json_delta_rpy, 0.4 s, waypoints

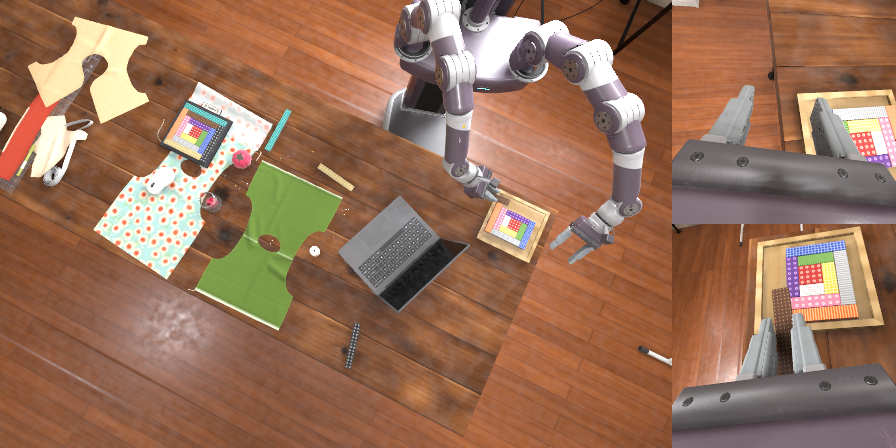R 488 170 945, 14 77 -62, 98 -18 0, 20. L 638 410 958, 68 -38 -63, -49 -87 1, 62. Base. Camera 868 -282 2226, -14 -3 -99, -19 98 -1

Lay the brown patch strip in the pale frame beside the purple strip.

{"right": {"position": {"x": 6.8, "y": 94.0, "z": -14.3}, "rotation": {"roll": 0.0, "pitch": -0.1, "yaw": -0.4}, "grip": 0.00}, "left": {"position": {"x": 0.2, "y": -0.2, "z": 0.1}, "rotation": {"roll": 0.1, "pitch": -0.2, "yaw": 0.1}}, "base": {"forward": 0.0, "left": -0.4, "turn_left": 0.0}}
